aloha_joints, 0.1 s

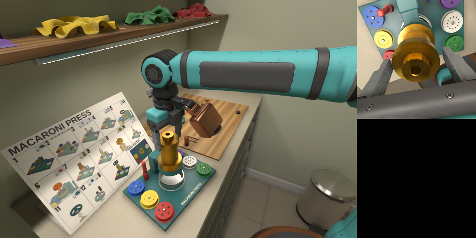R joints -2 -7 100 0 87 -164, 585 20 203, 0 1 -100, -25 -97 -1, 80. Camera 337 404 559, 41 -75 -52, -89 -46 -4
[-0.036, -0.121, 1.751, 0.006, 1.511, -2.857, 0.73]

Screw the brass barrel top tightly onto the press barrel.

[-0.040, -0.122, 1.752, -0.001, 1.507, -2.870, 0.37]
